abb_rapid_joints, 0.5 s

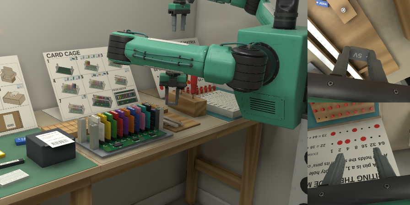R joints 122 41 -111 68 -68 100 -143, 683 -363 347, -1 0 -100, 21 98 0, 50. L joints 94 14 -100 103 -89 80 32, 500 -38 76, 1 0 -100, -84 -55 0, 30. Torso joints 568. Base. Camera -333 1298 549, 54 -79 -29, -82 -58 3
T_ROB_R: MoveAbsJ [122.2,40.8,-111.2,68.3,-68.3,99.7,-143.0], vmax, fine, tool0;
T_ROB_R: g_MoveTo 50.5;
T_ROB_L: MoveAbsJ [93.9,13.9,-100.5,102.7,-89.1,79.6,31.6], vmax, fine, tool0;
T_ROB_L: g_MoveTo 30.4;
Set_torso [567.7];
Set_base [0.0,0.0,0.0];

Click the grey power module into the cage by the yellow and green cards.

T_ROB_R: MoveAbsJ [122.3,40.6,-111.1,68.1,-68.3,99.8,-143.0], vmax, fine, tool0;
T_ROB_L: MoveAbsJ [99.8,25.8,-95.7,111.4,-83.0,84.9,-8.2], vmax, fine, tool0;
T_ROB_L: g_MoveTo 0.6;
Set_torso [566.3];
Set_base [0.0,0.1,0.0];
